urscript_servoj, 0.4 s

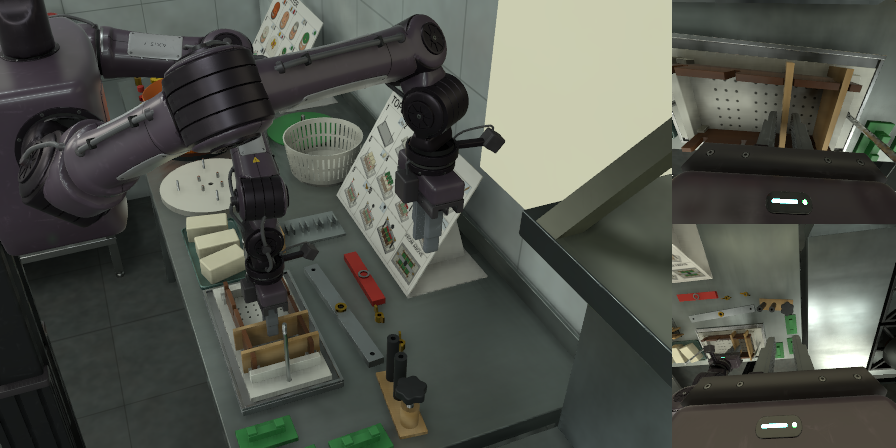R joints 139 42 -140 86 -79 35 -57, 526 -341 392, 0 1 -100, -1 -100 -1, 24. L joints 85 -9 -120 86 -60 -4 6, 345 -90 66, 0 0 -100, -1 -100 0, 20. Torso joints 882. Base. Camera 124 -1076 1008, 28 77 -58, 94 -35 -2
servoj([2.4204, 0.7265, -2.4444, 1.5093, -1.3803, 0.6107, -0.9938]) # right
rq_move(200) # right
servoj([1.4751, -0.1627, -2.1018, 1.5058, -1.0461, -0.0621, 0.1000]) # left
rq_move(209) # left
set_torso([0.882])
set_base([0.000, 0.000, 0.0000])

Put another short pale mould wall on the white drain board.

servoj([1.4985, -0.1497, -2.0789, 1.5376, -1.0669, -0.0552, 0.1142]) # left
set_base([0.000, 0.000, 0.0001])
